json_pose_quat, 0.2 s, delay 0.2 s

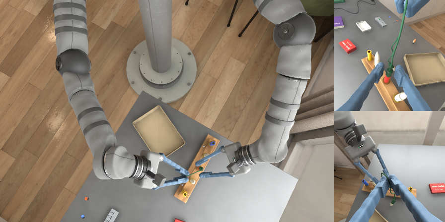R 745 71 1029, 21 76 -62, 96 -26 0, 1. L 730 144 923, 22 -76 -61, -96 -28 0, 25. Camera 695 30 1826, -20 0 -98, 5 100 -1
{"right": {"position": [0.745, 0.071, 1.029], "rotation": [0.265, -0.714, -0.546, -0.349], "gripper": 0.001}, "left": {"position": [0.730, 0.144, 0.923], "rotation": [0.264, 0.718, -0.540, 0.351], "gripper": 0.025}}

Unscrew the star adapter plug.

{"right": {"gripper": 0.000}, "left": {"rotation": [0.264, 0.717, -0.541, 0.351], "gripper": 0.000}}
